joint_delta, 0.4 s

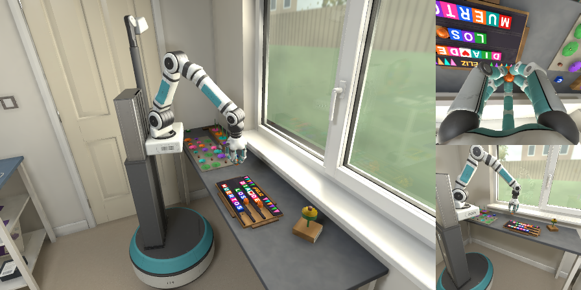R joints 39 22 110 8 53 -104, 452 -279 161, 2 13 -99, 50 86 12, 17, tips 0 -16 145, 17 -6 146, 11 14 146, -10 13 146, -15 -5 146. Torso joints 647. Base. Camera 274 -1388 776, 7 90 -42, 99 -10 -6

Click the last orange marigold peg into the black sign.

R613667316480532338485t500518489i472509480m483475479r518479481l527509480 B500500500
